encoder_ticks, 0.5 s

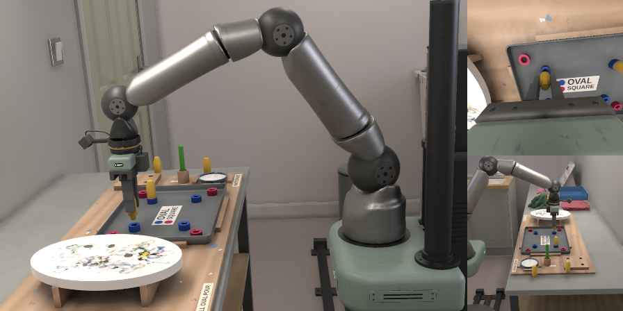R joints -20 28 -11 89 6 64 9, 575 117 898, 0 0 -100, -1 -100 0, 20. Torso joints 374. Base. Camera 226 1272 1317, 10 -96 -26, -99 -8 -7
1819,2362,1925,3057,2111,2780,2146,20,374,0,0,2048

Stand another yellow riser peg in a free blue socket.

1803,2372,1901,3071,2126,2760,2133,0,375,0,0,2048
